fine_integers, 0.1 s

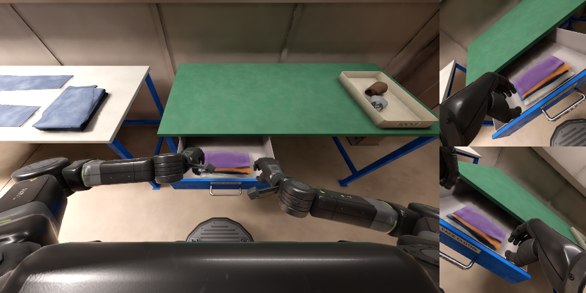R 317 -152 876, 22 9 -97, 97 7 22, 20, tips 15 30 124, 21 64 125, 4 65 125, -13 65 122, -28 67 110. L 340 79 882, -2 -12 -99, -99 12 0, 32, tips 15 -23 124, 21 -70 125, 4 -70 125, -13 -71 122, -27 -73 109. Base. Head 0 54. Camera 70 -1 1415, 57 0 -82, 0 -100 0
31674,-15171,87565,20577,22229,3313,1958,1515,2960,12421,2084,6366,12536,389,6471,12516,-1260,6503,12169,-2780,6725,10964,34006,7898,88177,20140,-22813,1203,3199,1494,-2318,12419,2112,-7036,12491,401,-6999,12498,-1270,-7116,12155,-2726,-7269,10944,0,0,0,-3,9476

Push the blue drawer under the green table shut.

30280,-15544,86767,19961,20997,4372,1672,1515,3160,12421,2084,6066,12536,389,6271,12516,-1260,6203,12169,-2780,6325,10964,34009,7901,88179,20144,-22816,1208,3175,1485,-2339,12416,2114,-7027,12491,398,-6999,12494,-1267,-7121,12152,-2721,-7286,10944,14,-1,0,-1,9476
